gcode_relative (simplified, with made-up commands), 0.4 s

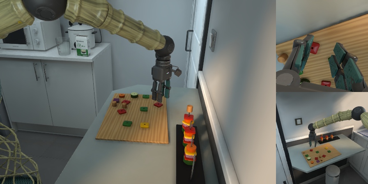R 939 -214 80, -1 0 -100, -80 -60 0, 46. Camera 637 -1072 525, 20 88 -43, 98 -22 1

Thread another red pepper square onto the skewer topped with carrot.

G91 G1 X1.1 Y30.3 Z-19.8 A-0.1 B0.1 C-1.7 S46.4
